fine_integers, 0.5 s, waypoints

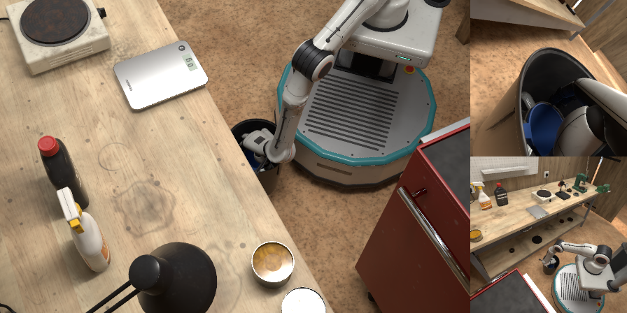R 356 -298 161, -13 8 -99, -51 -86 0, 111, tips 22 3 177, 34 135 178, 9 135 178, -14 61 79, -31 60 72. Camera 1459 8 2148, -47 -17 -86, -33 94 -1
35595,-29842,16117,-29799,8261,2237,11085,2162,279,17706,3365,13462,17834,919,13525,17816,-1428,6117,7920,-3147,5975,7221

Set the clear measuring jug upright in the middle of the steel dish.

35578,-29824,16046,-29805,8257,2199,11665,2147,-53,17692,3350,13727,17865,908,13889,17817,-1442,6141,7860,-3093,5978,7250
